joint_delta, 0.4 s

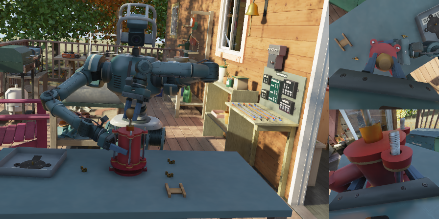R joints 65 24 -87 82 -36 23 -82, 503 109 101, 11 96 -26, 99 -12 1, 94. L joints 108 37 -96 102 -88 77 38, 504 107 234, 30 -13 -94, -46 -89 -2, 39. Torso joints 384. Base. Camera 1737 418 587, -96 -14 -24, -16 98 7

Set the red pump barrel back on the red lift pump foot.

R501501499500502502505490 L494498489500497495500490 B500500500
